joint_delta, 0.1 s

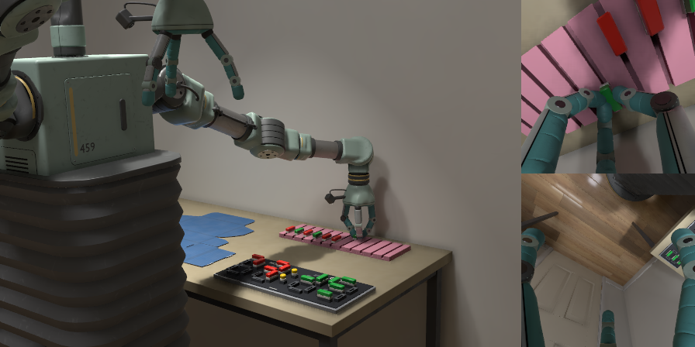R joints 119 23 -78 103 -106 133 129, 382 -65 507, 0 0 -100, 0 100 0, 142, tips 0 -82 147, 71 41 147, -71 41 147. L joints 11 63 10 35 86 -96 -28, 249 774 27, 0 0 -100, -100 10 0, 5, tips 0 14 145, 5 -8 143, -5 -8 142. Torso joints 456. Base. Camera 1074 -831 590, -57 79 -21, 81 58 -3

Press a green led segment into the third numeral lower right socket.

R500499500499500500500500 L493504504509507491508537t500465472i466524459m533524461 B500500500
